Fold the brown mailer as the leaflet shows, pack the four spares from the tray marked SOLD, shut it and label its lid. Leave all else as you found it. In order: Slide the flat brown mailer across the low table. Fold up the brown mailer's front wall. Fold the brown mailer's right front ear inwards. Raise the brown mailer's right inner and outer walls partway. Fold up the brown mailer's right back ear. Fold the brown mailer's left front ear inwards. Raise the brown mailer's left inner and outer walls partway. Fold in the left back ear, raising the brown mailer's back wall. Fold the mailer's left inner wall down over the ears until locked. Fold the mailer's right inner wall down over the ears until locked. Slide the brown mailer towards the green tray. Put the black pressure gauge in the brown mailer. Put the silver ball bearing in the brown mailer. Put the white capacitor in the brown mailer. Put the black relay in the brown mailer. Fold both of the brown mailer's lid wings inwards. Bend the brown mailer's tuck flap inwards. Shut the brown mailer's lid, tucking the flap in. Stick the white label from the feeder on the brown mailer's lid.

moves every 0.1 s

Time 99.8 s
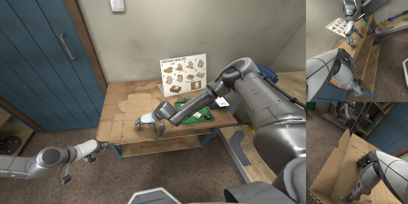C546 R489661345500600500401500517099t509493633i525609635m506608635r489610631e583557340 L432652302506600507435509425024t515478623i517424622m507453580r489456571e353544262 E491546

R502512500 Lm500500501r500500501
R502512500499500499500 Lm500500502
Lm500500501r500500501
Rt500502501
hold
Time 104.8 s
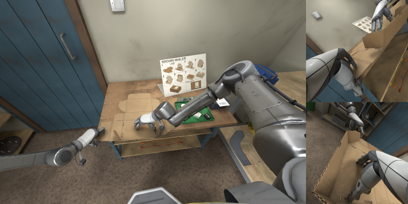C546 R489661346499600501401499517103t509492634i525607635m506616634r489610631e584559340 L420666334517591539464542417027t515479622i517419623m507453580r489456572e353570257 E491546

Rt500514502 L504485510500504500500e500487508
Rt500514502 L501480503500502501500t500499500i500503500
Rt500514503 L501481503499496501500t500496500i500502500m500500499r500500499
Rt500514503 L502485503498491501500t501493499i501505499m500500497r500500497
Rt500514503 L502487502498489501500t501491499i501507498m500500496r500500497
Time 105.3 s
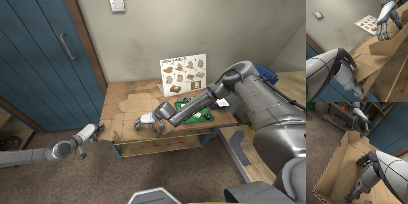C545 R489661346499600501401499517102t509493634i525607635m506616634r489610631e584559340 L420657337514592538469540414024t515478622i517423623m507453578r489456570e352565258 E491546

Rt500514502 L504483501498495501500t500494499i500505499r500500497
Rt500513502 L510474501498506501500t500495499i500503499m500500497r500500497
Rt500513502 L517467502498514501500t500498500i500499500m500500497r500500497e498475503
Rt500514502 L521468502498516501500t500497500i500501500m500500497r500500497e499476505
Rt500514502 L524472502498517501500t500499500i500499500m500500497r500499497
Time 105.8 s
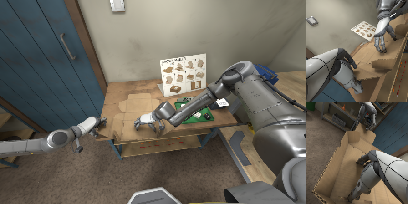C545 R489661346499600501401499517103t509493634i525607635m506616634r489610631e584559340 L428643337518593532454536419018t516474622i518427622m507453574r489456565e351555259 E491546

Rt500514502 L527476501498517501500t499498499i500501500m500500497r500499497
Rt500514503 L528480501498517501500t500499499i500499500m500500497r500499497
Rt500514503 L529484501497517502500t499498499i500501500m500500497r500499497
Rt500514502 L527489500497517502500t499499500i500499500m500499497r500499498
Rt500513502 L525493499498517501500t499498500i500501500r500499499
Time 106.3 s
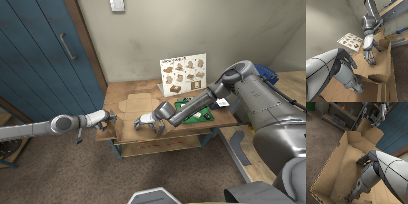C546 R489661346499600501401499517102t509493634i525608635m506616634r489610631e584559340 L442634337523595521429531436018t516474621i518427622m507452569r489454561e353555263 E491546

Rt500513502 L524496499498516502500t499498500r500499499
Rt500513502 L524497500498515503500t500493499i501506499
Rt500514502 L526498502497514504500t500493499i501506499e513506525
Rt500514502 L526500502496512506500t500493499e516499531
Rt500514502 L527502503495508508500t500494499i500504500e522481542
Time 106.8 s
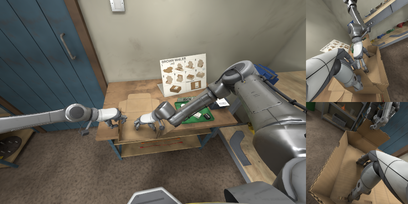C546 R489661346499600501401499517103t509493634i525607635m506616634r489610631e584559340 L456634337520598510413522456009t517468621i519433621m507452568r489454560e358560273 E491546

Rt500514503 L529505503494503511500t500494499i500504500e531467552
Rt500514503 L528507502495501511500t500497500i500502501r500500501e536464551
Rt500514502 L525508502495500510500m500500502r500501502
Rt500513502 L518507502497500507500t500497500i500501500m500500503r500501503
Rt500513502 L510504501499500504500t500496500
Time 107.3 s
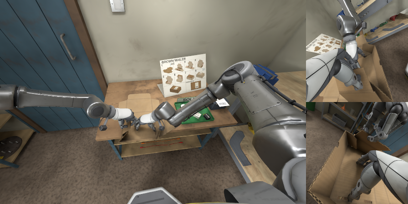C546 R488662346499600501401499517102t509493634i525608635m506616634r489610631e583559340 L467639338503600502410504456007t517466621i519436622m507452570r489455562e375545297 E491546

Rt500513502 L497497500501500499500m500501502r500500502
Rt500513502 L485490499502500494500i500502499
Rt500513502 L474487499503500492500t500499500i500501500
Rt500513502 L467489498504500491500t500502500i500499501m500499499r500500499
Rt500513502 L463492498504497493500t500502500
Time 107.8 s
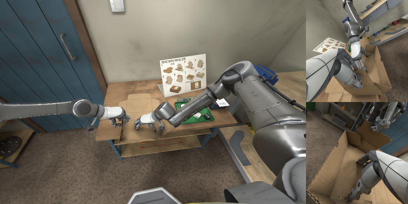C546 R489662346499600501401499517102t509493634i525607635m506616634r489610631e584559340 L456634337514599507411515456005t517465622i519436622m507452571r489454563e364552283 E491546

Rt500513502 L462496499502492497500i500499500
Rt500513502 L462495504500491500500
Rt500513502 L461490510498493502500
Rt500513502 L467491522497499501500t499504500i499496500
Rt500513502 L480497538496508498500t499507500i499491500m500501502r500501502
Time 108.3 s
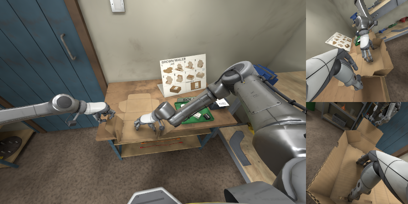C545 R489662346499600501401499517102t509493634i525608635m506616634r489610631e584559340 L436630345514599505415515449009t517468622i519433622m507452571r489454563e355553269 E491546

Rt500513502 L489502548496514496500t498511500i498488501m500501505r500502505
Rt500513502 L493503551496515496500t498510500i498489501m500500506r500501506
Rt500513502 L495505550496514496500t499506500i499493501m500500506r500501505
Rt500513502 L496509548497514496500m500500504r500500504
Rt500513502 L498520537498511497500m500501503
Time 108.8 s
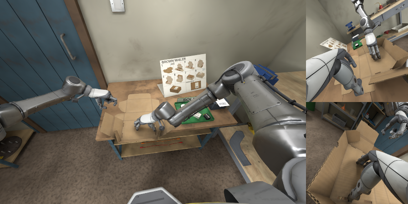C546 R489662346499600500401499517102t509493634i525607635m506616634r489610631e584559340 L432633370524597493406521473026t515479622i517421623m507453579r489456570e371569289 E491546

Rt500513502 L503535520499505499500i500499500
Rt500513502 L505547507m500500501
Rt500513502 L506551502
Rt500513502 L505540500
Rt500513502 L503519499
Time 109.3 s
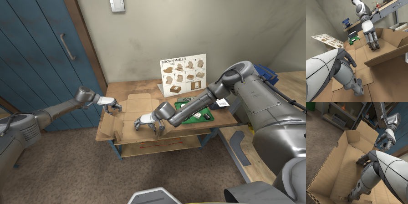C546 R489662346499600500401499517102t509493634i525607635m506616634r489610631e584559340 L435655373524597491406521475026t515479622i517420623m507453580r489456571e386584296 E491546

Rt500513502
Rt500513502
Rt500513502 L500500500
Rt500513502 L500506501
Rt500513502 L501516501
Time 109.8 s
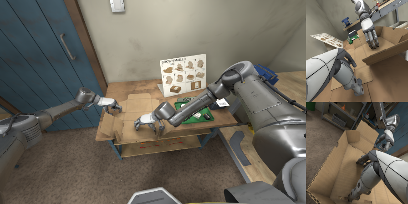C546 R489662346499600501401499517102t509493634i525607635m506616634r489610631e584559340 L434657374523597492405521475026t515479622i517420623m507453580r489456571e386585296 E491546

Rt500513502 L502520500
Rt500513502 L501516500
Rt500513502 L502510500
Rt500513502 L504504500
Rt500513502 L507501500
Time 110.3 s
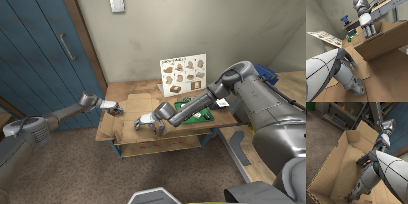C546 R489662346499600501401499517102t509493634i525607635m506616634r489610631e584559340 L436664374523597492405521475026t515479622i517420623m507453580r489456571e391589297 E491546

Rt500513502 L508500500
Rt500513502 L507499500
Rt500513502 L505500500
Rt500513502 L503500499t501495500
Rt500513502 L502499499t501493500
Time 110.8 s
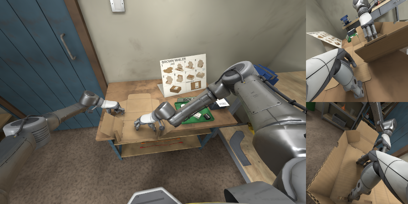C546 R489662346499600501401499517102t509493634i525607635m506616634r489610631e584559340 L437663374523597492405520475031t514484622i517420623m507453580r489456571e391589297 E491546

Rt500513502 L501497499t501492500
Rt500513502 L502494499t502491500
Rt500513502 L503492500
Rt500513502 L504491500t502490499
Rt500513502 L506489500
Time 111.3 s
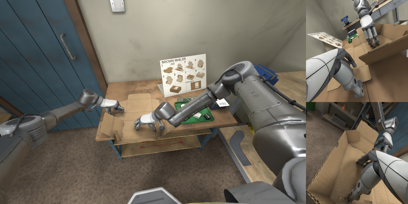C546 R489662346499600501401499517102t509493634i525607635m506616634r489610631e584559340 L437660374523597492405520475030t514483623i517420623m507453580r489456571e389587297 E491546

Rt500513502 L508486500t502489498
Rt500513502 L510484500t502488498
Rt500513502 L513484500
Rt500513502 L516486500t502487498
Rt500513502 L519487500
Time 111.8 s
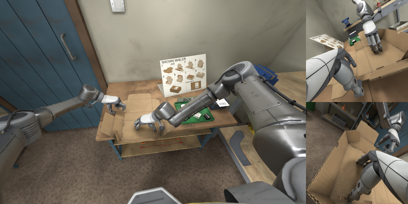C546 R489662346499600501401499517102t509493633i525607635m506616634r489610631e584559340 L442651375523597492405520475028t515480621i517420623m507453580r489456571e386582298 E491546

Rt500513502 L520490500t501497500
Rt500513502 L520494500t500497501i501505500m500500499
Rt500513502 L519497501t500498501i501508499m500500497r500500497
Rt500513502 L518499501t500496500i501508498m500500496
Rt500513502 L518501500t500494500i501507498r500500497
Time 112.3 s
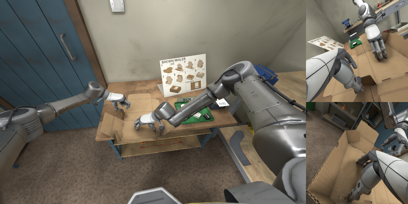C546 R489662346499600501401499517102t509493634i525607635m506616634r489610631e584559340 L451647376523597492405520475016t516473620i518428622m507453577r489456568e388580300 E491546

Rt500513502 L517502500t500494500i501507498m500500497r500500497
Rt500513502 L512505501501501501500t500494500i501506499m500500497r500500497
Rt500513502 L505508502502504504500t500493500i501506499m500500497r500500497
Rt500513502 L498510503503506507500t500495500i501505500m500500497r500499497
Rt500513502 L492510503504506508500t500495500i501507499m500500497r500499497
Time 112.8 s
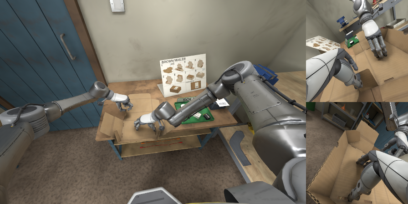C546 R488662346499600501401499517102t509493634i525607635m506616634r489610631e584559340 L454651376515599494403514482002t518463620i519437621m507453572r489456564e392580303 E491546

Rt500513502 L490507503505506508500t499500501i500501501m500500497r500499497
Rt500513502 L490504504505506509500t499500501i499500502m500499499r500499499
Rt500513502 L491503504503505509500t499500501i499500502m500499501r500500501
Rt500513502 L492501503502504507500t500498500i500502500m500500502r500500502
Rt500513502 L493500502502502504500t500496500i501504499
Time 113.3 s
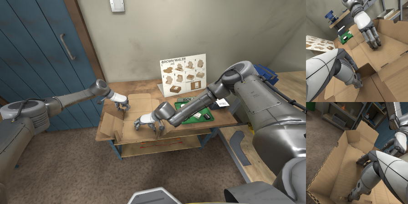C546 R488662346499600501401499517102t509493634i525607635m506616634r489610631e584559340 L448653378501600500400501491000t518462621i519439622m507453571r489455563e393576305 E491546

Rt500513502 Lt500495499i501504498
Rt500513502 Lt500495499i501505499
Rt500513502 Lt500494499i500505499m500499499r500500499
Rt500513502 Lt500494498i500505498
Rt500513502 Lt500492498i501506498m500499498r500499498
Rt500513502 Lt500492497i501507497
Rt500513502 Lt500491497i501508497m500500498
Rt500513502 Lt501491496r500500499
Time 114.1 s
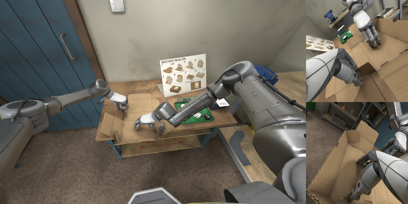C546 R489662346499600501401499517102t509493634i525607635m506616634r489610631e584559340 L447653379500600500400500491000t518458621i520444622m507452569r489454562e393576305 E491546

Rt500513502 Lt501490496i502508496
Rt500513502 Lt501490497m500500499
Rt500513502 Lt501490497r500499499
Rt500513502 Lt501490497
Rt500513502 L500502499t501490496
Rt500513502 Lt501490496i501509495
Rt500513502 Lt501490496
Rt500513502 Lt501490496
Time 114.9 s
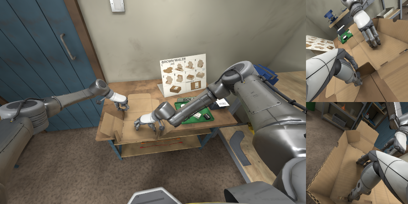C546 R489662346499600501401499517102t509493634i525607635m506616634r489610631e584559340 L447653379500600500400500491000t518458621i522443622m507452568r489453560e393576305 E491546

Rt500513502
Rt500513502 L501501498
Rt500513502 L501496490502501501500
Rt500513502 L502491480504501501500
Rt500513502 L502490474505500500500
Rt500513502 L502492472506500500500
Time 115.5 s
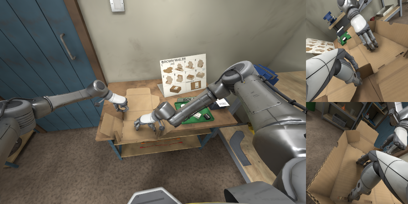C546 R489662345499600500401499517102t509493634i526607635m506616634r489610631e584559339 L448650374499600505400499491000t518458621i522443622m507452568r489453560e384571300 E491546

Rt500513502 L503496471507501500500
Rt500513502 L503501471508501500500
Rt500513502 L503505471509500500500
Rt500513502 L504509471510498501500
Rt500513502 L506511477508493501500
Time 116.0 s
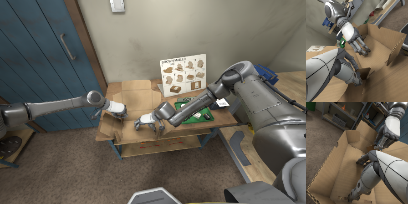C546 R489662346499600501401499517102t509493634i525607635m506616634r489610631e584559340 L449649360497597524401499490000t518458621i522443622m507452568r489453560e372566291 E491546

Rt500513502 L508511483505489501500
Rt500513502 L509510489503487500500
Rt500513502 L509508493503487500500e516468522
Rt500513502 L506505495502491500500e515472519
Rt500513502 L503502498500496500500e507489508
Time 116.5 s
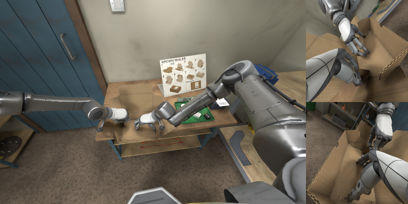C546 R488661346499600500401499517102t509493634i525607635m506616634r489610631e583558340 L452652355490595530405500469000t518458621i522444622m507452568r489453560e375551297 E491546

Rt500513502 Le502500502
Rt500513502 L501502498
Rt500513502
Rt500513502
Rt500513502 L504503497498496499500t503483493i501515490r500501501
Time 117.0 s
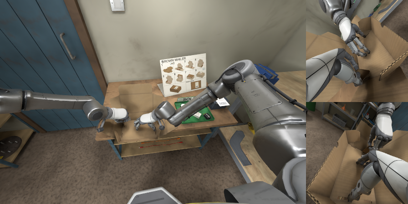C546 R489661346499600500401499517102t509493633i525607635m506616634r489610631e584558340 L452651355490595529406500467000t518458621i522444622m507452568r489453560e376550298 E491546

Rt500513502 L507504498495490498500t504477489i502520486e502510501
Rt500513502 L507506499494488498500e500519498
Rt500513502 L505509499495491498500t505476489i504520486r500500499e501521498
Rt500513502 L503512499497496499500e501520498
Rt500512502 L501515499498499499500e501518498
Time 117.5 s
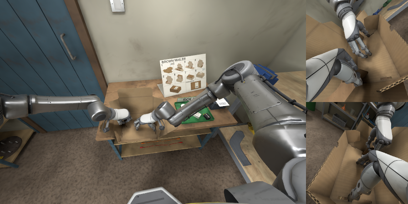C545 R489661346499600501401499517102t509493634i525607635m506616634r489610631e583559340 L455654354489597521412500453000t518459621i520444621m507452568r489454560e376558297 E491546

Rt500512502 L499518500498500499500i504520487e502516499
Rt500512502 L498518502t503476488i504519488e502518498
Rt500512502 L498519501498500500500t503475489
Rt500512502 Lt503475489
Rt500512502 Lt503475489
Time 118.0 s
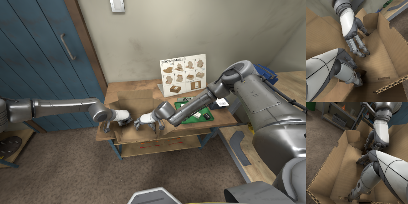C545 R488661347499600501401499517102t509493634i525607635m506616634r489610631e583559341 L455657355490598519412500453000t518459621i520445620m507452568r489454560e376563297 E491546

Rt500512502 Lt503475488
Rt500512502 Lt503475488
Rt500512502 Lt503475489
Rt500512502 Lt503475489
R503507499t500510502i499496501 Lt503475489
R503500499t500505502i499499501m500495502r500501500 Lt503475489
R502491499t499498500i500503500r500502500 Lt503475489
R501481499t499494499i500505499m500497501 Lt503475489
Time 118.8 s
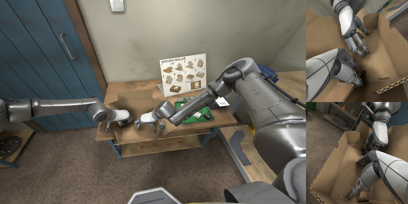C546 R489659345500600500401500517099t509495635i525609636m506611636r489611631e583556340 L455657354490598518412500453000t518460621i520445620m507452567r489454560e376562296 E491546

R501475498498506503500r500502500 Lt503475489
R502473497496515509500 Lt503475489
R504474496494520512500 Lt503475489
R505475496493522513500r500499500 Lt503475489
R505477494493523514500t500497499i500503499m500503499r500503499e537531475 Lt503475489
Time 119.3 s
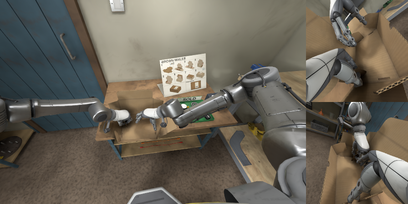C546 R490644343481598494413486547104t509491633i525612635m506612635r489612631e599561333 L455657354490598519412500453000t518459621i520445620m507452568r489454560e375562296 E491546

R506480492494523514500t499494497i500506497m500507497r500506497e534533473 Lt503475489
R506485492496523512500t499490495i500509495m500509495r500510495e527539472 Lt503475489
R505492493498524511500t499488494i500511494m500511494r500510494e520546471 Lt503475489
R505496494499525511500i500509494m500508494r500509495e513547471 Lt503475489
R505498493499525510500r500505497 Lt503475489
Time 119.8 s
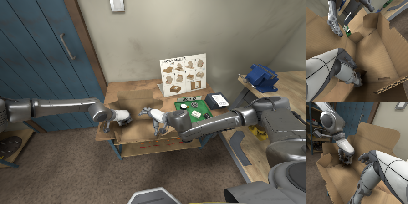C545 R492638340460592500443475578104t507478627i525624628m506624629r489624624e613581319 L455657354490598519412500453000t518459621i520445620m507452568r489454560e375562296 E491546

R504499492500525510500t500498499 Lt503475489
R504499492500525510500m500501500 Lt503475489
R504499492500525509500e490543476 Lt503475489
R504500491499525509500e485542477 Lt503475489
R504500491499526510500e481543475 Lt503475489
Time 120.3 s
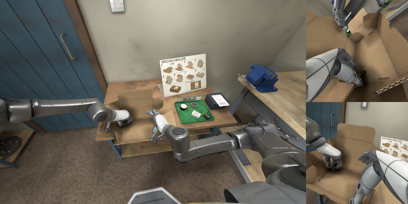C545 R495636336449583523495470595104t507477626i525626626m506626627r489626623e611605305 L455657355490598519412500453000t518459621i520445620m507452568r489454560e376562296 E491546

R504499491500526510500e477543474 Lt503475489
R504500491500525509500e473541474 Lt503475489
R503501491500525509500e469539474 Lt503475489
R503502492500525509500e466535474 Lt503475489
R502505492499524509500e466531474 Lt503475489
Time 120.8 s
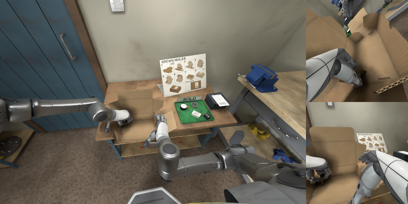C545 R498636333451574546543475586104t507477626i525626626m506626627r489626623e597626291 L455657355490598519412500453000t518459621i520445620m507452568r489454560e376562296 E491546

R502518496499518506500e478522478 Lt503475489
R501536501e495510484 Lt503475489
R500535509500501502500e506500494 Lt503475489
R501519518500498505500e511494503 Lt503475489
R501506523499495510500e519488507 Lt503475489
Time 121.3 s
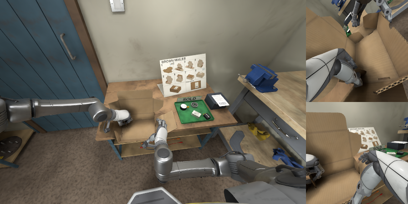C545 R498649338449569550553480582104t507477626i525626626m506626627r489626623e594630285 L455657355490598519412500453000t518459621i520445620m507452568r489454560e376562297 E491546

R501500523497491515500e528482507 Lt503475489
R501498520497491516500e528481506 Lt503475489
R501497517499492514500e522485505 Lt503475489
R500499512499494509500e514490503 Lt503475489
R498503506499497504500e505496502 Lt503475488
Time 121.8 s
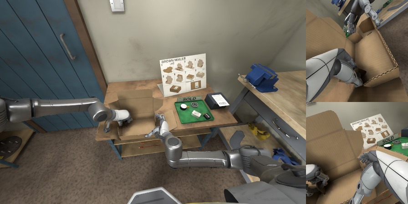C545 R497648346429558540545494589104t507476626i525626626m506626627r489626623e606622287 L454657355490598519412500453000t518459621i520445620m507452567r489454560e376562296 E491546

R497505503499498502500e501499499 Lt503475488
R499507502498497501500e502501496 Lt503475488
R501510501498497501500e502503492 Lt503475489
R501511500498498500500e501505490 Lt503475489
R500511500498499500500 Lt503475489
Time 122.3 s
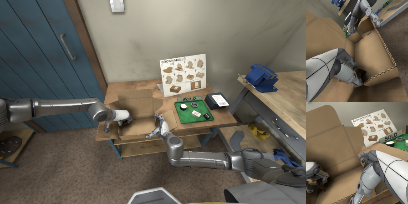C545 R497651347426557535540496591104t507476626i530628625m506626627r489626623e607623285 L454657355490598519412500453000t518459621i520445620m507452567r489454560e376563297 E491546

Ri495497502 Lt503475488
Ri494496503 Lt503475488
R499506501i493495503 Lt503475488
Ri492494503 Lt503475488
Ri491493503 Lt503475489
Ri490493503 Lt503476489i504518490
Ri490492503 L498509498t501488496i501509496
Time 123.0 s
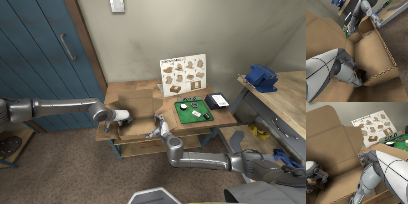C545 R497652347426557536541494591104t507476626i530628626m506626627r489626623e607624284 L454657355490598519412500453000t518460621i520445620m507452567r489454560e376563297 E491546

Ri489492503 L498505498500501500500t500501500i500501500
Ri488491504 L498502498500502500500i500499500
Ri487491504 L498498498t500499500i501500500
Ri487490504 L499496499t500499500i500499500
Ri486490504 Lt500500499
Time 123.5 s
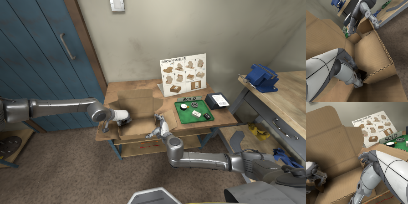C546 R497651346426556537540494591104t507476626i529628626m506626627r489626623e607624283 L454657354490598519411500455000t518461622i521444620m507452568r489454560e375562295 E491546

Ri486489503 Lt499504499i499496500
Ri486488503 Lt499509500i498488502m500501505r500502504
Ri485488503 Lt498512500i498487502r500501506
Lt498511500i498490502m500500506r500501506
Ri486487504 Lt499503501m500500507r500501506
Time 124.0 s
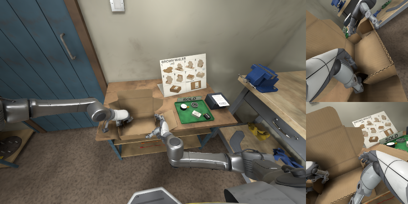C546 R497651346426556537540493591104t507476626i527627625m506626627r489626623e607624283 L454656354490598519411500455017t516474621i518430622m507453574r489455566e375562295 E491546

Ri486487504 Lt500498501i499498501m500500506r500501505
L499496498499504500500t501496501m500500505r500501504
Ri485486505 L496488498498511499500i500499501
L493480499497514499500r500500501
L494474498496515498500
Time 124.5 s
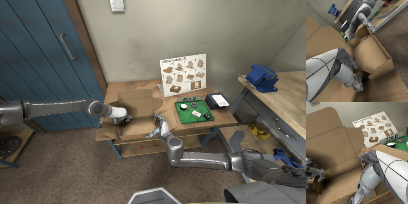C546 R497651346426556537540493591104t507476626i526627626m506626627r489626623e607624283 L452650353494598516405499469014t516471622i518428624m507453580r489457571e372562292 E491546

Rt500501500i486485504 L493468497495514498500
L490462496494512497500
Ri486484504 L484461494493508496500
Rt500499500 L477464490493504495500
L473465487494501494500
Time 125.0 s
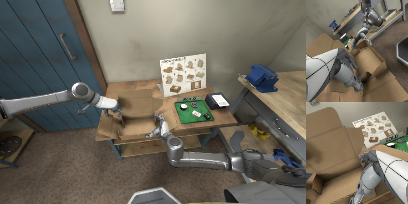C546 R497651347426556537540492591104t507477626i525627626m506626627r489626623e607624283 L443630349504600506401505485014t516471622i518428624m507453580r489456571e365559284 E491546

L472467485494500494500
L479476489496500496500
Ri486484505 L491489496
Ri486483505 L499498499
hold
